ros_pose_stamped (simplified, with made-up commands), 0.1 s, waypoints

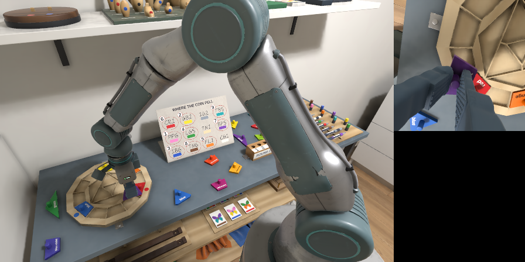R 525 163 894, 2 -3 -100, 93 -38 3, 11. Base. Camera 68 364 1467, 53 -61 -59, -75 -66 1
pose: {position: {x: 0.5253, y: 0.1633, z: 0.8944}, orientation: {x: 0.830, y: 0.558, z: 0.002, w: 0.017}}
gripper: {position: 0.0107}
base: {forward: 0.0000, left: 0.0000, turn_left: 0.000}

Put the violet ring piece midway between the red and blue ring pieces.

pose: {position: {x: 0.5410, y: 0.2144, z: 0.8859}, orientation: {x: 0.802, y: 0.598, z: 0.006, w: 0.014}}
gripper: {position: 0.0084}
base: {forward: 0.0004, left: 0.0006, turn_left: 0.000}
